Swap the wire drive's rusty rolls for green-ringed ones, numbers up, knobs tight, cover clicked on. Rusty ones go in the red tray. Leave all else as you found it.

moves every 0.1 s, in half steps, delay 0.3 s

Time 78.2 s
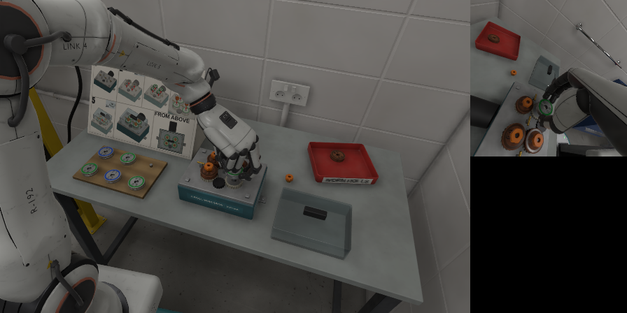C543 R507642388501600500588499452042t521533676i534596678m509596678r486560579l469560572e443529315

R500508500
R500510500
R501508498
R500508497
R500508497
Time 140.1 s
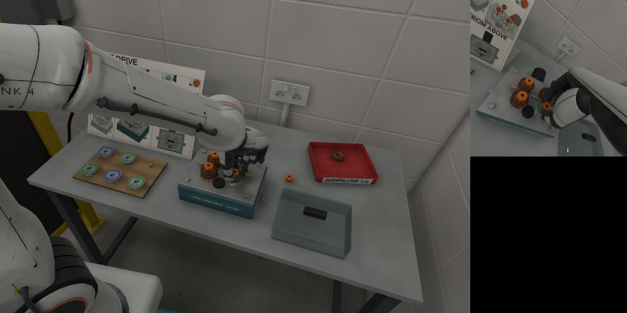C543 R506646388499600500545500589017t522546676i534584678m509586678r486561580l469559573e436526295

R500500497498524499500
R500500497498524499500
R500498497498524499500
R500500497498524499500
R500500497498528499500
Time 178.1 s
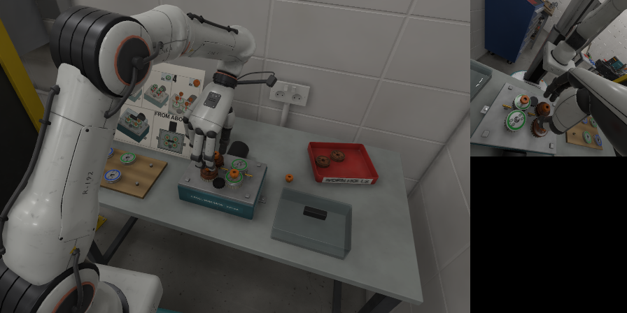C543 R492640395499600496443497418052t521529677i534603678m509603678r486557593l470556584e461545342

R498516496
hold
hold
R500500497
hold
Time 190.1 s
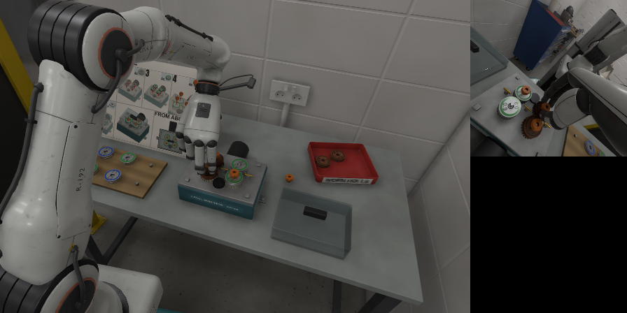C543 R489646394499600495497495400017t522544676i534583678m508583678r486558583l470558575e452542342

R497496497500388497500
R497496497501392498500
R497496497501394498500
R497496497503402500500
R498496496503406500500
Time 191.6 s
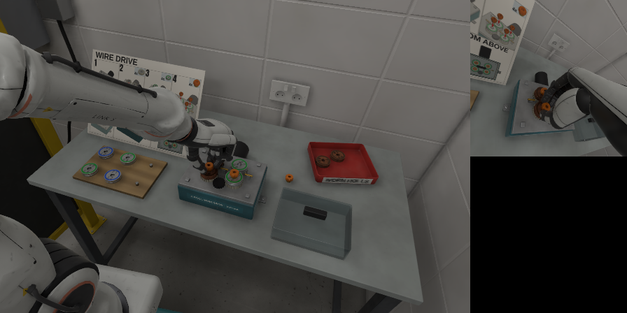C543 R489646394504600504565494576017t521545676i534583678m508583679r485561579l469559572e431527286

R498498496502484501500
R498498499500484500500
R498498499500484500500
R498498496502482501500
R498500496502480501500
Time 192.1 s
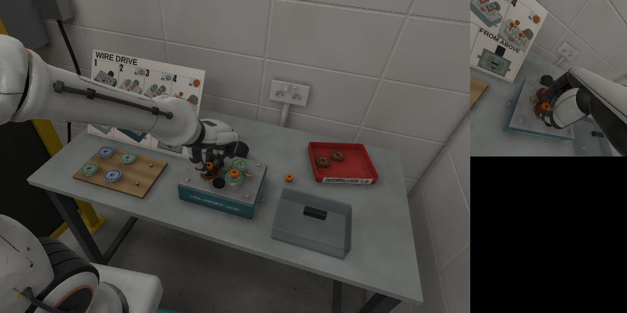C543 R488645394503600505550494586017t521545676i534584678m509584679r486561579l469560572e430527286

R500500497500478503500
R500498497500472503500
R500498497502466501500
R500498497502456501500
R500498497500446503500
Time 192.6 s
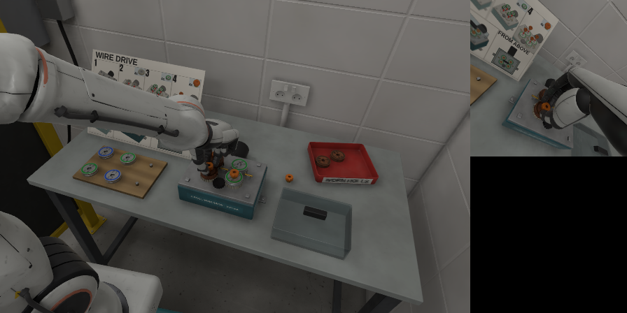C543 R489646394502600506533494594017t521545676i534583678m509583679r486561579l469560572e431526288

R500498497500438503500
R500498497500424503500
R501498498500410503500
R501498498500402503500
R501498498497398503500
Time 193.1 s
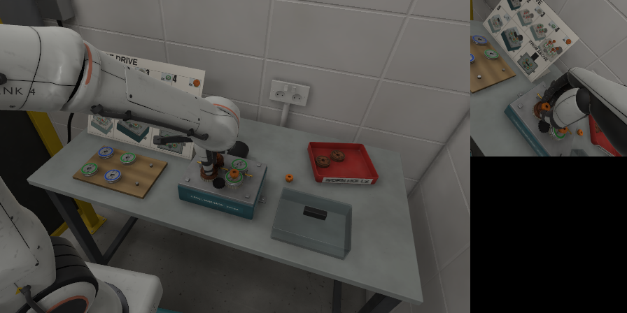C543 R488645394500600506488494599017t521545676i534583678m509583679r486561579l469560572e438526297

R501500498497396503500
R500500500497396503500
R500498500496424505500
R500498500495468503500
hold
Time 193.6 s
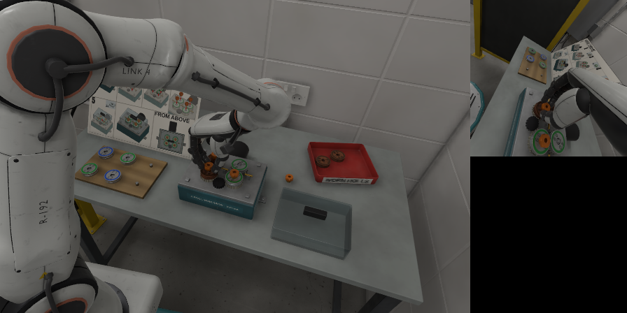C543 R488645394497600505413495549017t521545677i534583678m509583679r486561579l469560572e458532317

hold
R500498497499502502500t500508498i499496499m500494497
R500496497500510500500t500502499i500499499m500498499
R500488497500540500500t500499500i500501500m500501500
R500484497500572500500t500499500i500501500m500501500
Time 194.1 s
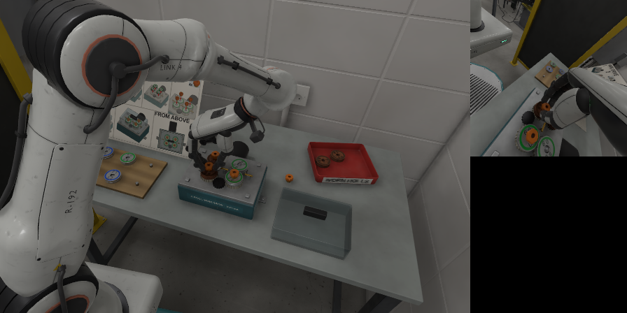C543 R488645394494600501402494517017t521544677i534583678m509583678r486561579l469560572e464537325

R498484496501594498500t500499500i500502500m500501500
R498492496501604498500t500498500i500503500m500502500
R497496495503604500500t500496500i500506500m500506500r500499502l500499502
R498496496503600497500t501498500i500506500m500507499r500496505l501497504
R497496497504588495500t501500500m500505499r500497509l501497508
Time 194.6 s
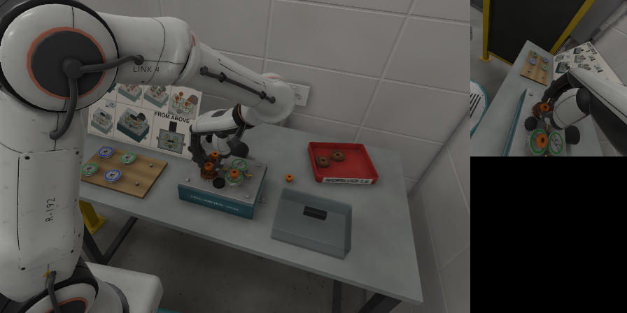C543 R489644394495600502421495561020t520543677i534584678m509585679r486561579l469560572e456531314

R497498497504576495500r500499506l501499505
R497498497501566496500r500500504l501499503
R498498499501552496500r500500503l500500502
R498498499501542496500l500500502
R498498499501536498500r500500503l500500502
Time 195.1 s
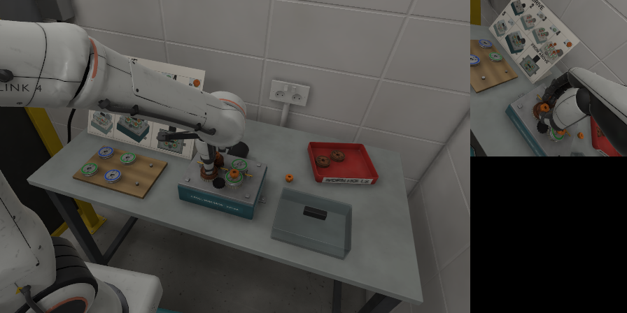C543 R488643394498600505496495600030t521541677i534591678m509592678r486558587l469556579e436526295

R499496502501530498500r500500503l501500502
R499498502500524497500r500500503l501500502
R500498500500520497500l501500502
R498498499501518498500r500499501
R498500499500518500500l501499501
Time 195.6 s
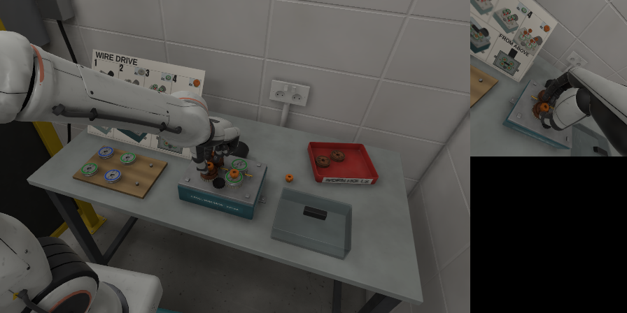C543 R488643394501600506536494593029t521541677i534591678m509592678r486558591l469556582e430527287

R500500500500518500500
R500500500500518500500
R500500500498518499500
R500500500498520499500
R500498500500524500500
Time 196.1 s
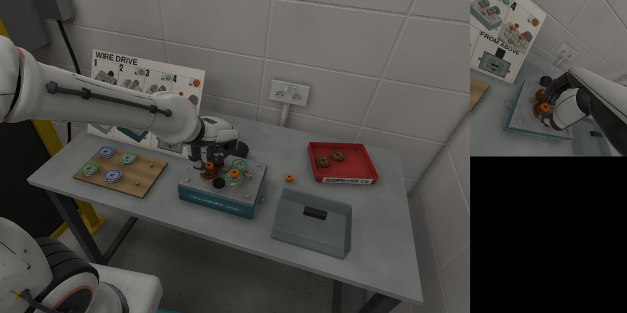C543 R488643394503600506553494585029t521541677i534591678m509592678r486557594l470555584e429527284

R500498500500530500500
R502498501498534499500
R502500501498544499500
R500500500498562499500
R500498503498576499500
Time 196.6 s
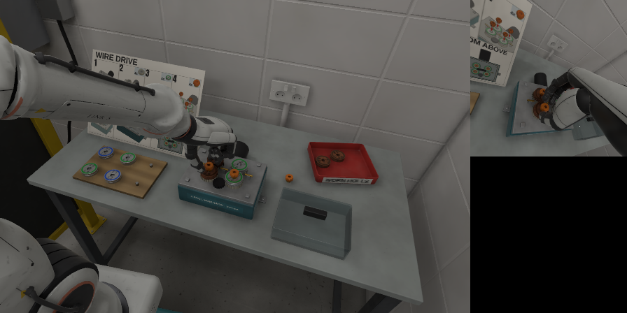C543 R488643394503600505570494571029t521541677i534591678m509592678r486557594l470555584e430527284

R500500503498584499500
R499502502498588499500
R500502500497594500500
R500504500496604502500
R500504500496608502500m500499500
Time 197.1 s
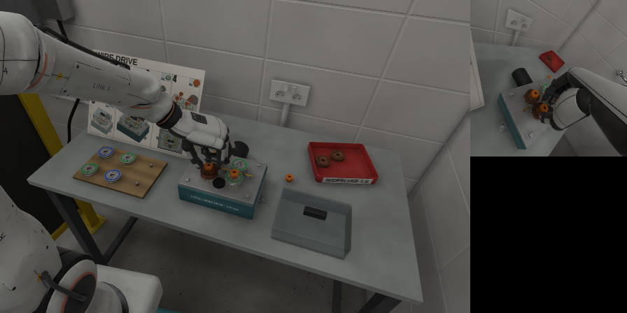C543 R489643394506600502598494517029t521541677i534591678m509592678r486557594l470555584e435526296

R500504500497610503500
R498504499497612503500
R498506499497612503500
R500504500499610504500
R501502498501610506500
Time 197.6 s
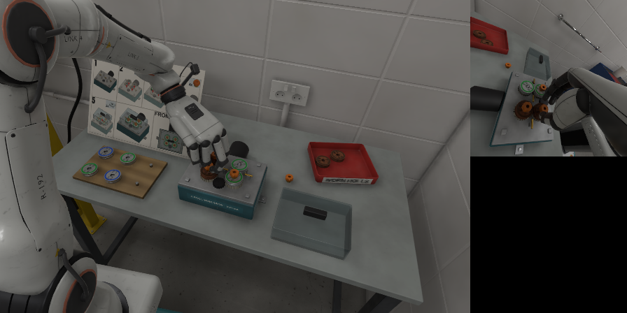C543 R489642394506600497569494428029t521541677i534591678m509592678r486557594l470555584e441533327

R501502496502610504500
R501502496502612504500
R500506497502608504500
R501512498502604504500
R498512499505580504500
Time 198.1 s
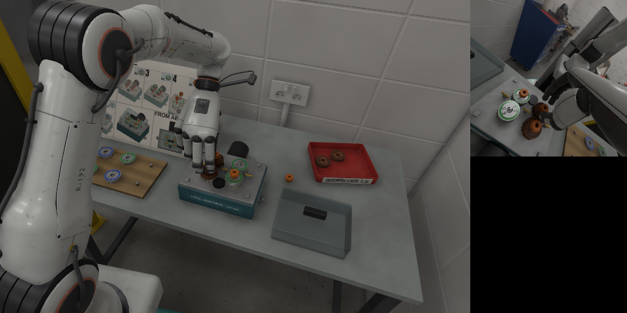C543 R489643394500600494471495404029t521541677i534591678m509591678r486557594l470555584e455544343

R498504499505540504500
hold
hold
hold
Rt500505500i499496500m500495500
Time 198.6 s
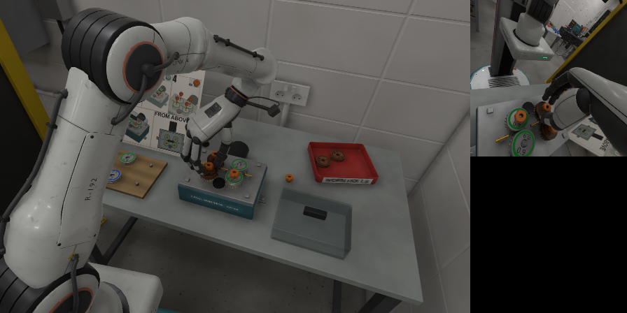C543 R489646394495600495412494453029t521541677i534591678m509591678r486557594l470555584e465544339

hold
Rt500505500m500495500
Rt500499500i500496501m500495500
R498498499m500495500
Ri500496500m500499499
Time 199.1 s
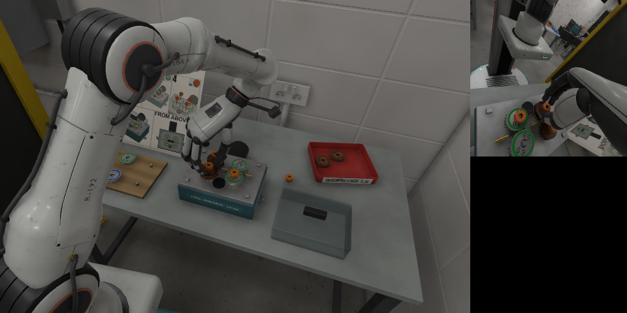C543 R489646394495600497412494453024t521543677i533588678m509588678r486557594l470555584e465544338

Ri500493499m500501499
Rt500503499i500498499m500498499
Rt501508498i499496499m500495499r500501499l500500499
Rt501513497i499494498m500493498r500500496l500500496
Rt501513497i499493498l501500496
Rt500510498i499494498r500500496l501501496
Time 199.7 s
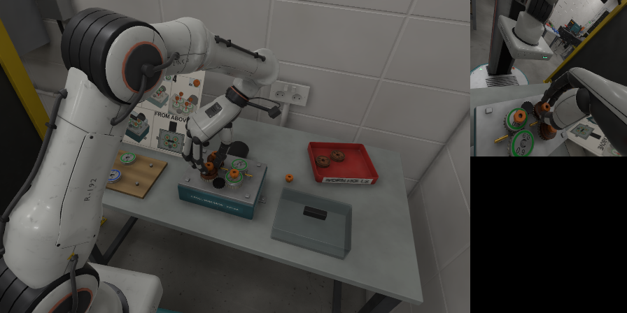C543 R488646394494600497412494453020t521542677i534584678m509584678r486557594l470555584e465544338

R500498497501476498500r500500496l501501496
R498498499501434498500r500500496
R498498499500404500500t501511497m499494498r500501496l500501497
R497498500498392499500t501513497i499493498r500501496l500501497
R497498500498388499500t501514496m499493497r500501496l500501497
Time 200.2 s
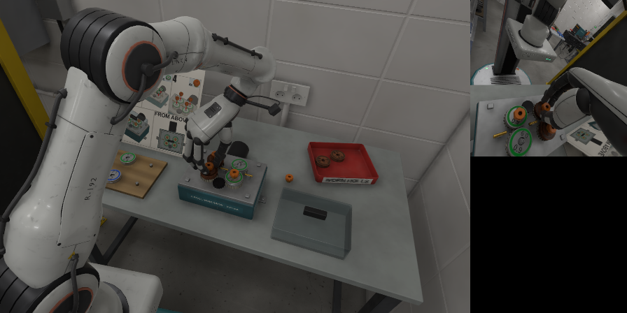C543 R489646394495600497420494441018t521544677i534583678m509584678r486557588l470556578e464544339

R497498500498388499500r500501496l500501497
R497498500497388497500
R497498500498388496500r499502498l500501498
R497496497500388497500
R497496497501388498500
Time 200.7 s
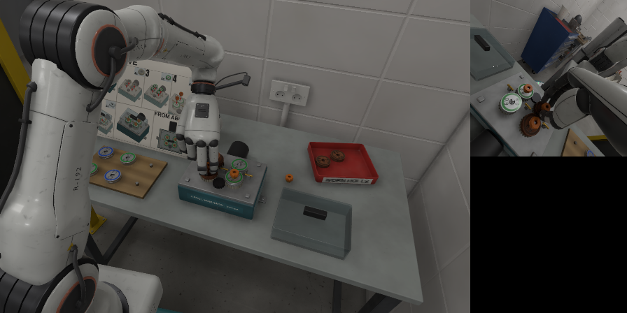C543 R489646394499600495498495400017t522544677i534583678m508583678r486558582l470558574e452542342

R497498497501388498500r500502499l500501500
R497496497501392498500
R497496497501396498500
R498498496501402498500
R498498496503408500500
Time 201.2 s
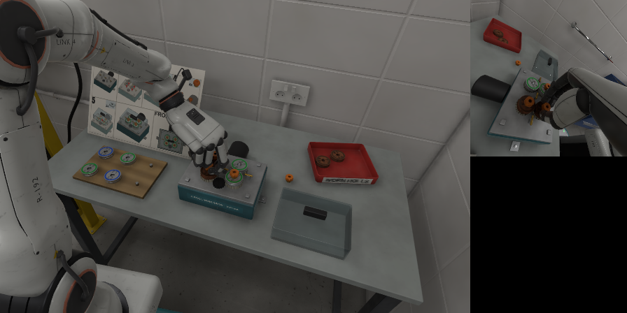C543 R489646394505600498591495460017t522544676i534583678m508583678r486560580l469559572e439530321

R498498496502416501500
R498498496502424501500
R498498496503432500500
R498498496503448500500
R498498496503460500500
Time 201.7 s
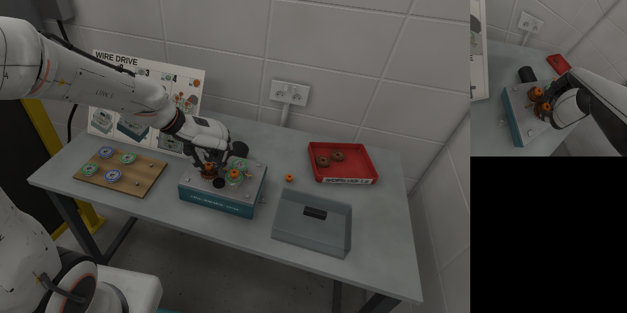C543 R489646394505600501589495545017t522545676i534583678m508583678r486561580l469560572e435526293

R498498496503468503500
R498498496502474501500
R498500496502480501500t500512497i498492497m500492497
R500498497502482501500
R500498497502484501500
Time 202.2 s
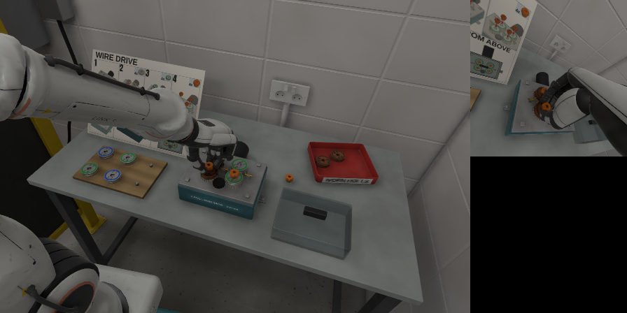C543 R489646394504600504562495578017t522545676i534583678m508584678r486561580l469560572e431527286

R498498499500484500500
R498498499500484500500
R500498497502484501500
R498498496502482501500
R500500497502480501500
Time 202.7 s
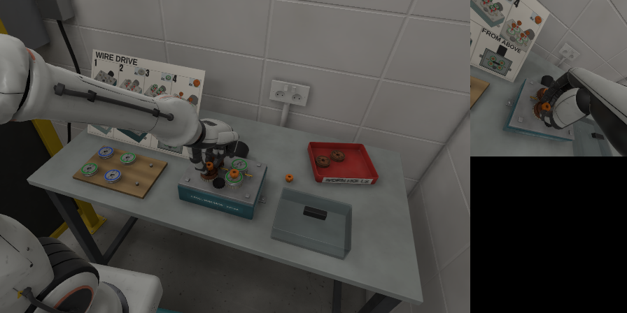C543 R488646394503600505548494588017t522545676i534583678m509583678r486561580l469560572e430527286

R500500497499476502500
R500498497499472502500
R500498497502466501500
R500498497502456501500
R500498497500448503500
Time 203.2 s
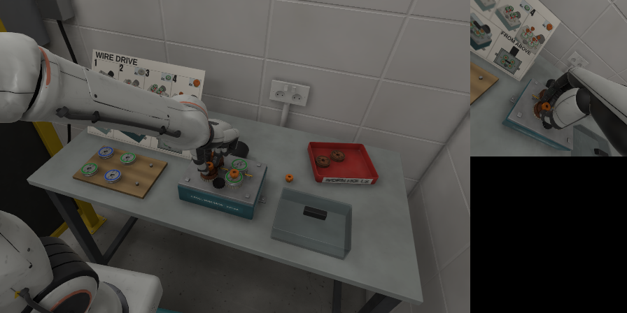C543 R488646394502600505530494595017t522545676i534583678m509584678r486561580l469560572e431526288

R501498498500440503500
R501498498500424503500
R501498498500412503500
R501500498500402503500
R501498498497398503500
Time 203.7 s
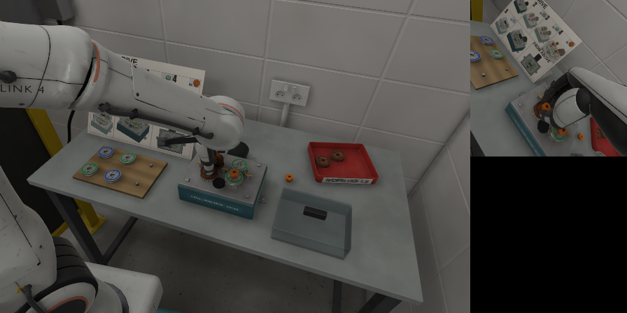C543 R488645394500600506481494598017t521545676i534583678m509584678r486561580l469560572e438526297

R500498500497396503500
R500500500496396505500
R500498500496424505500
R500498500496468502500
hold
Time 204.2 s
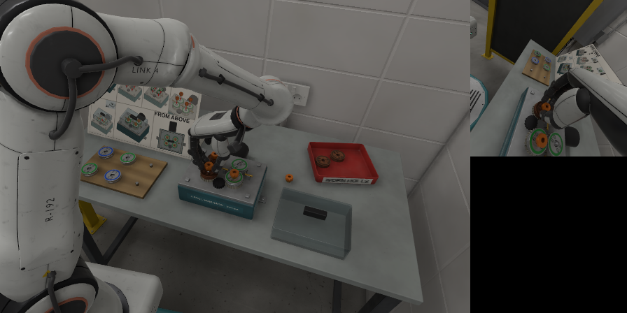C543 R488645394496600504408495540017t521544677i534583678m509583678r486561580l469560572e458532317

Rt499510497i498493498
Rt499508498i499495498m500494497
R500498497499502502500t500504499i499497499m500497499
R500498497499504502500t500501500i501500500m500501500
R500492497500526500500t500499500i500501500
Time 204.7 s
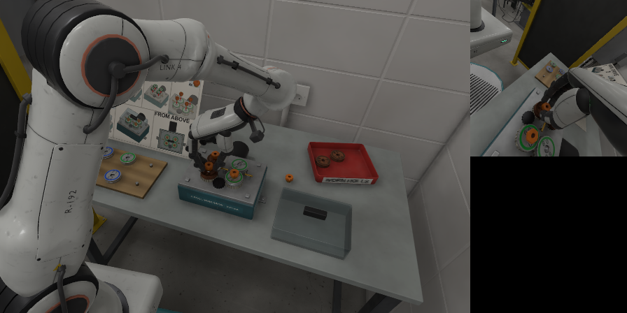C543 R488645394495600501402495517017t521544677i534583678m509583678r486561580l469560572e463537325

R500484497500560500500t500499500i500502500m500502500
R498484496501586498500t501498500i499502500m500502500
R498490496501602498500t501497500i500503500m500503500
R497496497503606500500i500506500m500506500r500498505l500500503
R497496497504602498500t500499500l501497507
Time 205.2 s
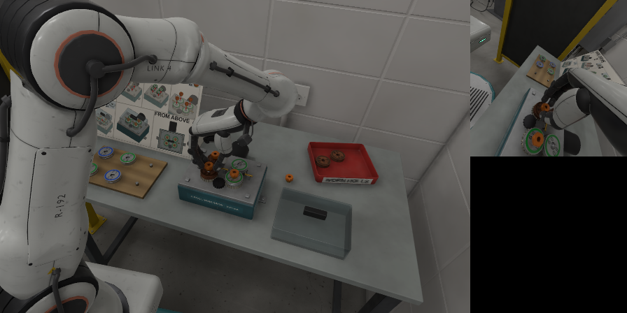C543 R489644394494600502412494547021t521542677i534585678m509586678r486561580l469560572e461534320

R497496495504592495500t500501500r500497510l501498505
R498496496502580494500l501497507
R497498497501570496500r500499507l500500504
R498498499501558496500r500500503l500500502
R498498499501546496500r500500503l501500502
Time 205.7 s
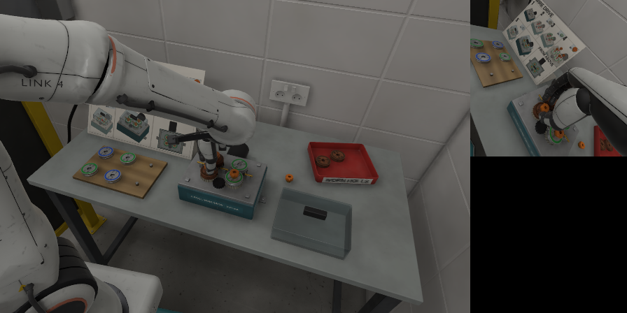C543 R488643394498600505484495599030t522540677i534591678m509592678r486558588l469557578e441526299

R498498499503538497500l501500502
R498498499501532498500
R498498499500528497500l500499502
R499498502500522497500
R499498502501518498500
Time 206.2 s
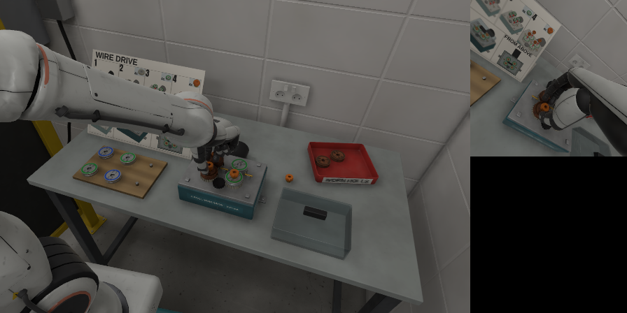C543 R488643394501600506531494595029t522541677i534591678m509592678r486557593l470556583e430526288

R500500500500518500500
R500500500498518499500
R500498500498518499500
R500498500500518500500
R500500500500520500500
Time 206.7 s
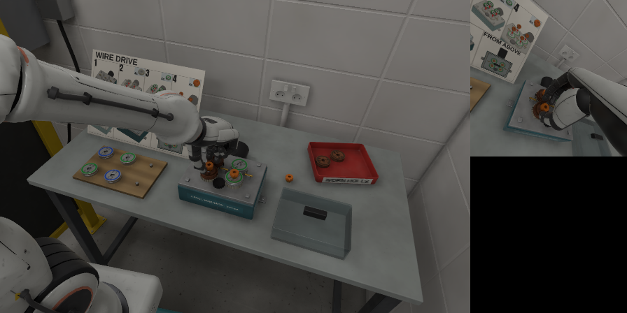C543 R488643394502600505550494586029t522541677i534591678m509592678r486557594l469555585e429527285

R501500498500522500500
R500500500500526500500
R500500500498532499500
R500498500498540499500
R502498501498556499500
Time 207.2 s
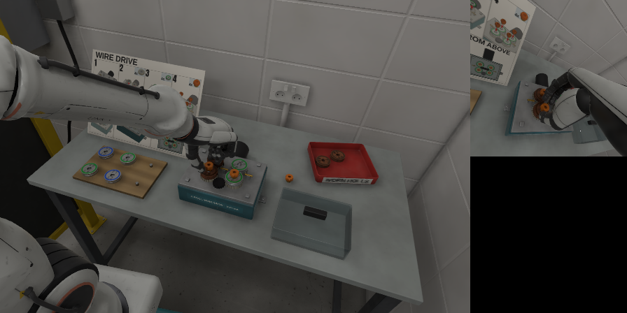C543 R488643394503600505566494575029t522541677i534591678m509592678r486557594l469555585e430527284

R502498501498570499500
R500500503498580499500
R499502502498586499500
R499502502497592500500
R499502502497600500500
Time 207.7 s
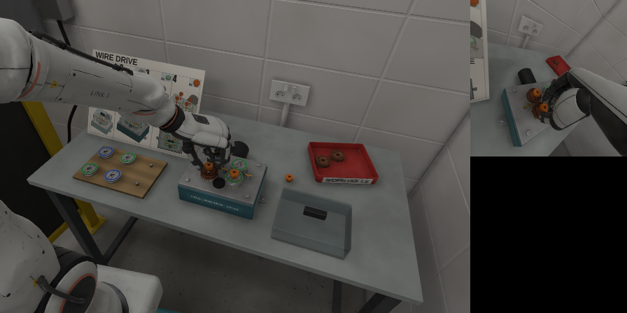C543 R489643394505600503594494532029t522541677i534591678m509592678r486557594l469555585e434526290

R499504502496608502500
R500504500496610502500
R500504500497610503500
R498504499499610504500
R500504497499610504500
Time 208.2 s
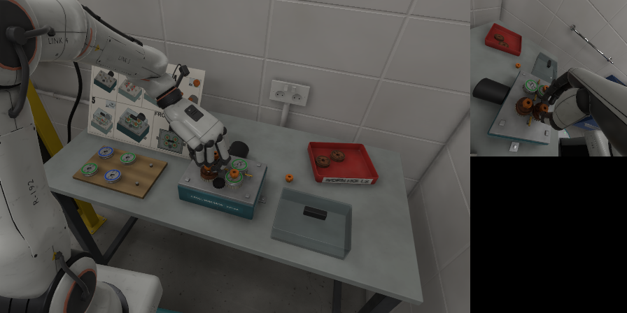C543 R489643394506600498581494442029t522541677i534591678m509592678r486557594l469555585e439530318

R501504498499610504500
R501502498499610504500
R500502497502610504500
R500502497502608504500
R501508498502606504500
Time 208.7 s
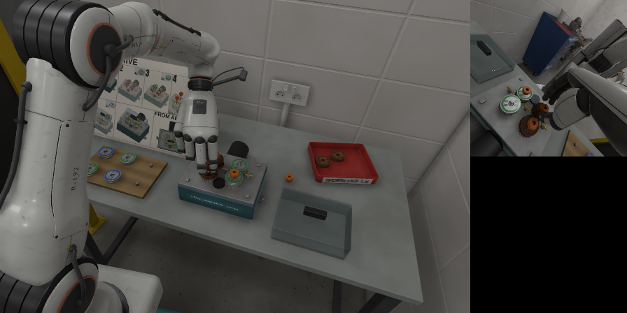C543 R489643394501600494489494401029t522541677i534591678m509592678r486557594l469555585e451541341

R501514498505596504500
R498508499505556504500
R498498499506518502500
hold
hold
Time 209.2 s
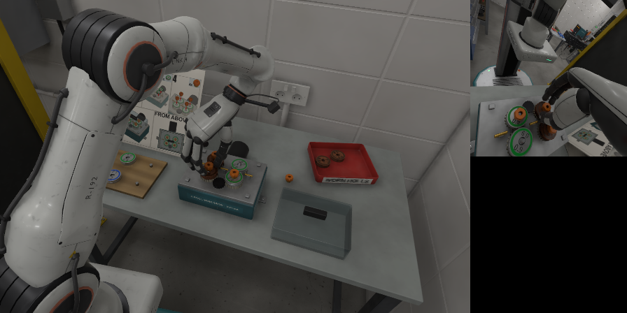C543 R489646394496600495413494451029t522541677i534591678m509592678r486557594l469555585e464545340

Rt500504500i500496500m500496500
Rt500506500i500495500m500494500
Ri500495500
Rt499500500i500494500m500494500
Ri500494500m500494500
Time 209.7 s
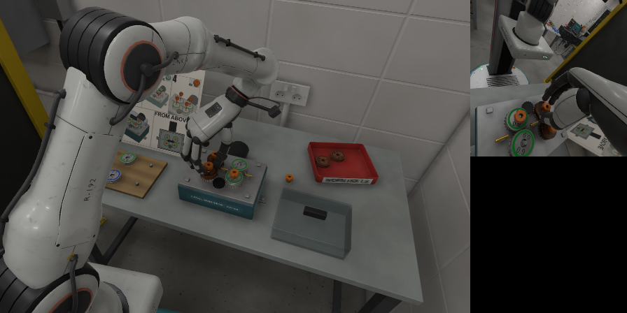C543 R489646394495600497412494453026t522543677i534589678m509590678r486557594l469555585e465544338

Ri500494500m500499499
Rt500507498i499499499m500498498
R500500500t501513497i499498499m500496498r500500497l501501497
Rt501516496i498496498m500494498r500500496l501501496
Rt501512497r500500496
R497498497500490500500r500500496l501501496
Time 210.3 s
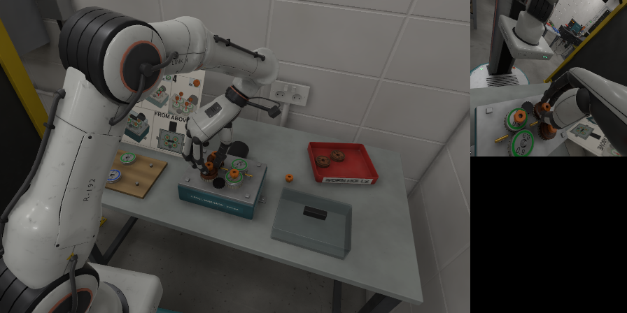C543 R489646394495600497412494453019t522543677i534583678m509585678r486557594l469555585e465544338

R497498497500450500500i499495498r500500496
R497498500500410500500t500512497r500500496l501501497
R497500500498392499500t500514496i499495498r500501496l500501497
R496498499498386499500t499515496i499493498m500494497r500501496l500501497
R496498499498386499500r499501496l500501497
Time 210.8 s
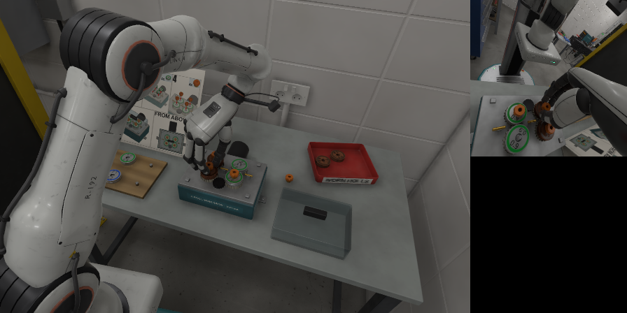C543 R489646394495600497427495432018t523545677i533584678m509584678r486557587l470557578e464545340

R497498497497386497500r499501496l500501497
R497498497497384497500t499515496l500501497
R497498497500384497500
R497496497500384497500r500502499
R497496497500386497500
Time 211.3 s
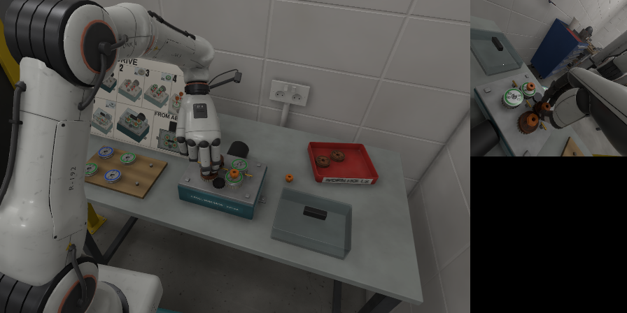C543 R489646394501600495525495403017t523545677i534583678m509584678r486559581l469559574e450540340

R500498497501390498500
R500498497501394498500
R498496496501402498500
R498498496503410500500
R500498497503416500500
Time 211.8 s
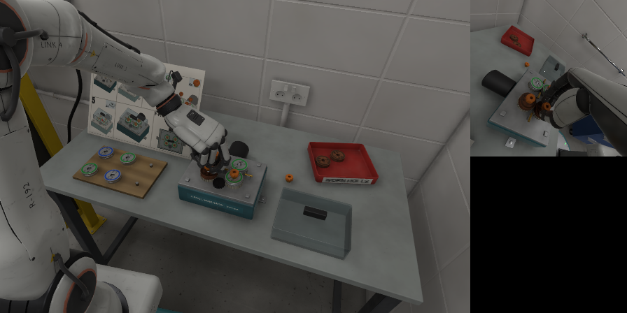C543 R489646394505600498597495477017t522545677i534583678m509584678r486560580l469559572e438529316

R500498497503424500500
R498498496502432501500
R498498496502444501500
R500498497503458500500
R500498497503468500500
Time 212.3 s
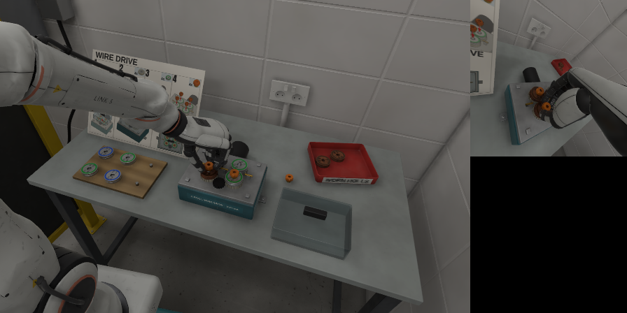C543 R488645394505600502584495554017t522546677i534584678m509585678r486560580l469559572e434526290

R500498497503474500500
R501498498502478501500
R500500497502482501500
R498498499502484501500
R500498497502484501500
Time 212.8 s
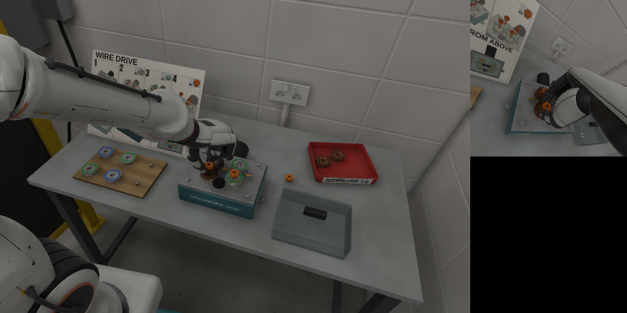C543 R488645394504600504560494580017t522546677i534584678m509586678r486560580l469559572e430527285

R500500500502484501500
R500498500500484500500
R500498500500482500500
R501500498502480501500
R500498497502478501500
